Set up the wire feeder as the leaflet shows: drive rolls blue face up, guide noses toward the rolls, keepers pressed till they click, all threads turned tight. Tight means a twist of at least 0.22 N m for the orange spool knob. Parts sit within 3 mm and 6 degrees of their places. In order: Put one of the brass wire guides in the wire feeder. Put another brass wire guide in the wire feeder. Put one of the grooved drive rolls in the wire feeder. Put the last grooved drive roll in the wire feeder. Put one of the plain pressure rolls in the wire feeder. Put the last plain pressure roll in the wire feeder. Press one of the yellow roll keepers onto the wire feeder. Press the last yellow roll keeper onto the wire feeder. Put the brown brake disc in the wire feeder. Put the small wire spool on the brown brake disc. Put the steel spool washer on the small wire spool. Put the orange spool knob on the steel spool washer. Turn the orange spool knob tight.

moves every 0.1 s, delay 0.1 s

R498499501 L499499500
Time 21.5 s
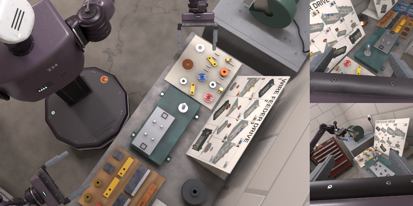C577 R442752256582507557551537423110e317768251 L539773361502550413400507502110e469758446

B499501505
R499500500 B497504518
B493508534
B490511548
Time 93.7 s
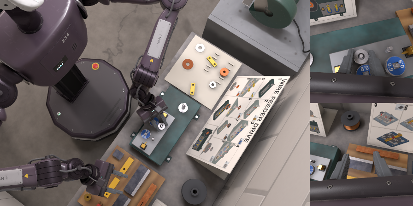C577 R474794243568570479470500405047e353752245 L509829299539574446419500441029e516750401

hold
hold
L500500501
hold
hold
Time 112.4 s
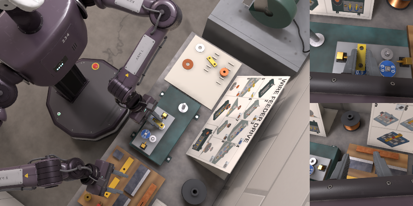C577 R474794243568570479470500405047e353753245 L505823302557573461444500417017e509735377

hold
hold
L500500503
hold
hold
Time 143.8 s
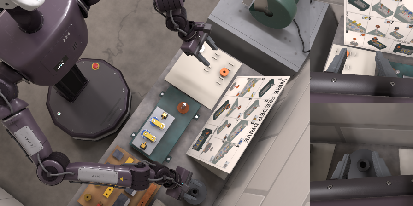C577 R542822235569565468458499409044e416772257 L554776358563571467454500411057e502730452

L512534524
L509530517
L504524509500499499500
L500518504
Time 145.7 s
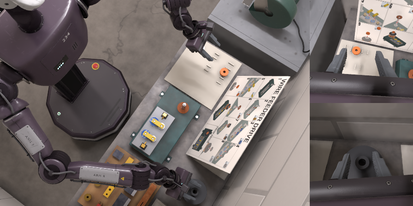C577 R542829235569565468457500410044e417773258 L559794368565570469457501410057e495741462

R498512500
R498506500500500499500
hold
hold
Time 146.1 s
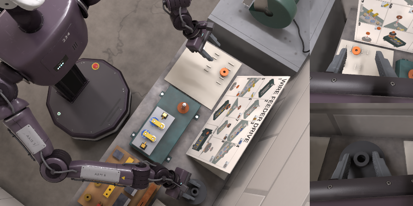C577 R542833235569565468457500410044e417775259 L559794368565570469457501410057e495741462

R498499500500500500475
hold
hold
hold
hold
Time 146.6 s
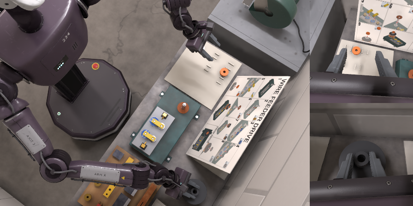C577 R542833235569565468457500410032e417775259 L559794368565570469457501410057e495741462

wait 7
R498489499
R496479501
R490466510500497499500
R480458522500494498500
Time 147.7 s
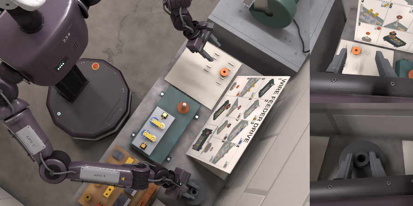C577 R541831234568566468457500410032e416774258 L560795367565570469457501410057e495741462

R473457528500493498500
R472459530500493498500
R474463533500493498500
R477465536500492499500
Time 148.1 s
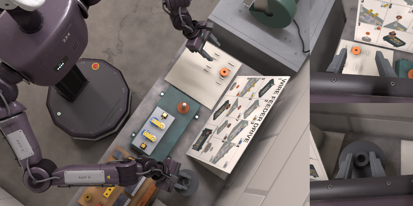C577 R530815246571565475466500406032e404771251 L559794368565569469457501410057e494741462

R482467541499491499500
R487469545499492498500
R492472549500492498500
R497475551500492498500
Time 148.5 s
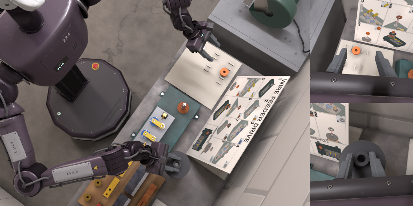C577 R522804263574566483478500402032e400769248 L559794367565570469457501410057e495741462

R501479553500492498500
R504482554500492499500
R505485553500492499500
R506488553500492499500
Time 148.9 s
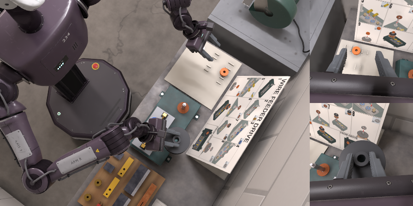C577 R523796286575565492490500401032e408769251 L559794367565570469457501410057e495741462

R507493552500492499500
R510497551501492498500
R511503546501492499500
R511507537500494499500
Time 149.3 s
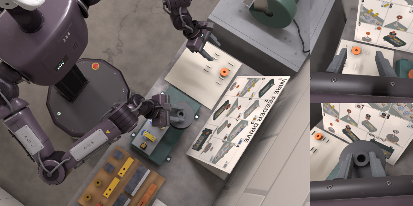C577 R527795309576565502502500400032e420769258 L559794368565570469457501410057e495741462

R507508524500496499500
R502508512
R499503503
R497499501
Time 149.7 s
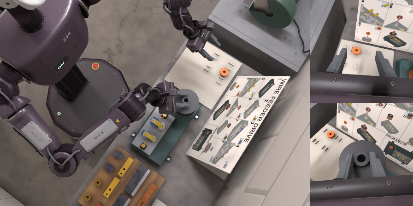C577 R532800321576565507509500400032e425771263 L559794368565570469457501410057e495741462

hold
hold
hold
hold
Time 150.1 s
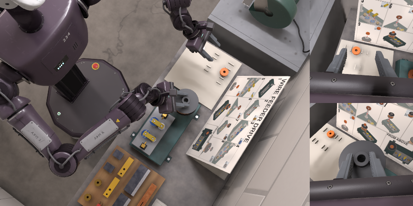C577 R532800321576565507509500400032e425771264 L559794367565570469457501410057e495741462

R497497499
R497499500
R498501500
R498501500
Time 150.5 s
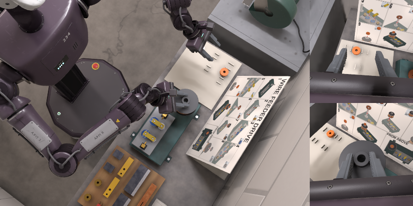C577 R532801321576565507509500400032e425771264 L559794367565570469457501410057e495741462

R497501500
R497501500
R497501500
R498501500
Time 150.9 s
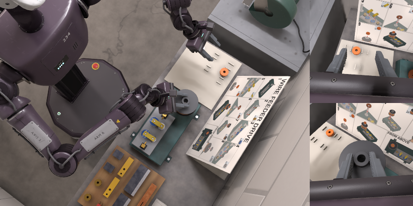C577 R532803321576565507509500400032e425772263 L559794368565570469457501410057e495741462

R498501500
R497501500
R497501500
R497501500
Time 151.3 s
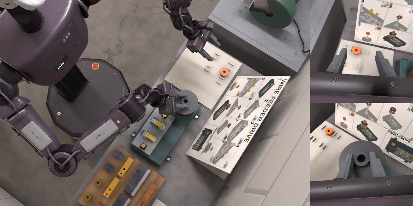C577 R532805321576565507509500400032e424773263 L559794368565570469457501410057e495741462

R498500500
R498498500500499499500
hold
hold
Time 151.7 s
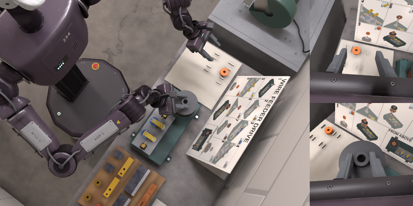C577 R532807321576565507510500400032e424773263 L559794367565570469457501410057e495741462

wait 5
R497504500
R497513500
R498519500
R498518500
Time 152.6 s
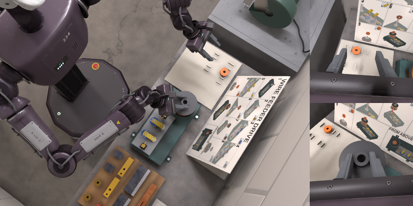C577 R532810321576565507509500400032e423774263 L559794368565570469457501410057e495741462

R497514500
R497509500
R498505500
R497505500
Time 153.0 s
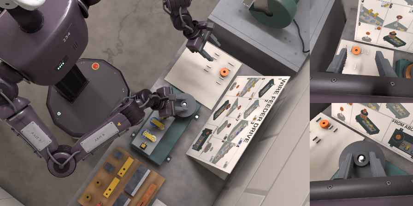C577 R532818321576565507510500400032e421776263 L559794368565570469457501410057e495741462

hold
R497498500
hold
hold
R498500500500500500510 L497505505500498500500
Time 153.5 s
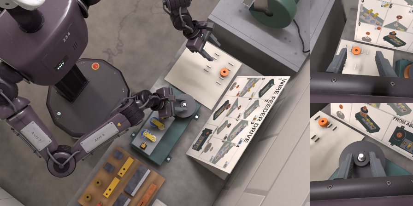C577 R532820321576565507509500400032e421777263 L559794368565570469457501410057e495741462

R498498500500500500509 L496512510500496501500
R498491500 L494521517500494501500
R497480499 L494528522500491501497
R492467493500502499500 L492533526500490501500
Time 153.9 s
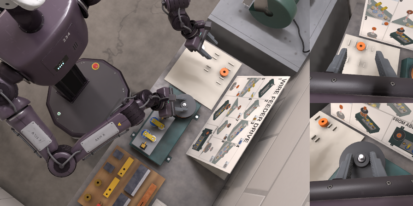C577 R532817321576565507510500400041e421777263 L558802373566571474464500407057e493743464

R486465484500503501500 L492536527501489502500
R483462477500503501500 L493538526501489502500
R480462473500504501500 L493538525501489501500
R478462471500505501500 L493535523500490501500
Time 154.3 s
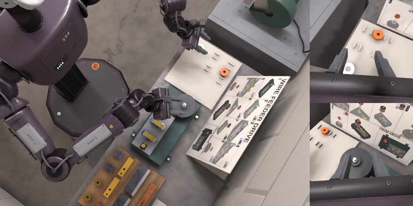C577 R526801314576565504505500400041e419772259 L555819385567573486480500402054e490746466

R477463470500505502500 L494530519500492501500
R476466468500505502500 L496522514500494501500
R474471465500505501500e480472480 L497514507
R471477462500505501500e471465477 L498506502500499500500
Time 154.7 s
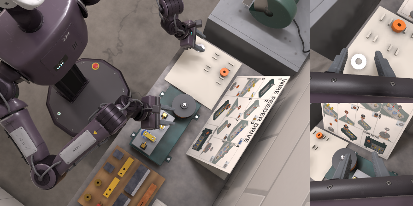C577 R515784299576566498497501400041e412761251 L554832393567574494491500400054e489747467

R469482460500505502500e465468478 L498501501
R468490459500505502500e461478483 L498499500
R467496458500505501500e455490486
R468500458500504501500
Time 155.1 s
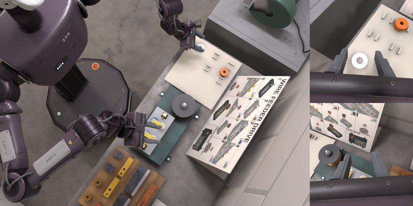C577 R501779281574567492489500401041e393751242 L554832393567574494491500400054e489747467

R468504459500504501500
R468508459500504501500
R469511459500505501500
R469514460500505501500
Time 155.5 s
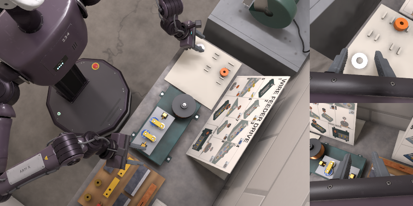C577 R489781264573568488484500401041e377752241 L554832393567574494491500400054e489747467

R470517462500504501500
R473518465500504501500
R477517470500504500500
R484515480500502500500
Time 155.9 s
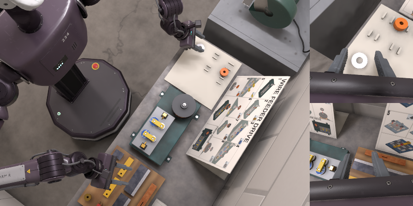C577 R477789248571569483477500403041e358751244 L553832393567574494491500400054e489747467

R491512489
R496506496500501500500
R498502500
hold
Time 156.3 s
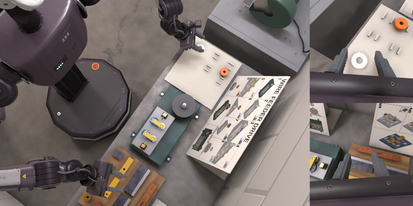C577 R474793244570569482475500403041e351750246 L554832393567574494491500400054e489747467

hold
hold
R499499500
hold
R500500500 L499500501
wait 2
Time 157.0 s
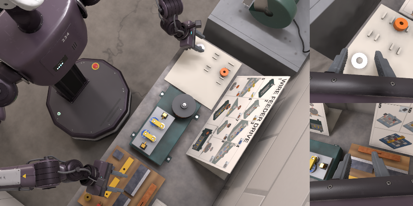C577 R474794244570569482475500403041e351750246 L554832393567574494491500400054e489747467

hold
L500506501
L500513501
L500516501
L500516501
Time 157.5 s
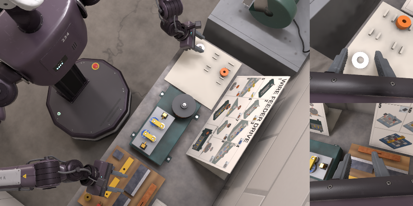C577 R474794244570569482475500403041e351750246 L554836393567574494491500400054e491748465

L499515501
L499511500
L499506500
hold
